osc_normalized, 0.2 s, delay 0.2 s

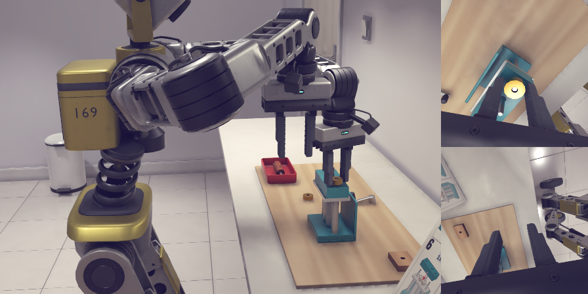R 316 -263 292, 0 0 -100, -100 1 0, 36. L 449 -54 159, 0 0 -100, -93 -37 0, 31. Base. Camera 140 -1178 581, 5 96 -29, 100 -6 -3

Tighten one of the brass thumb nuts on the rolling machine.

[0.000, 0.000, 0.000, 0.000, 0.000, 0.000, 0.34, 0.000, 0.000, 0.000, 0.001, 0.000, 0.716, 0.44, 0.000, 0.000, 0.000]
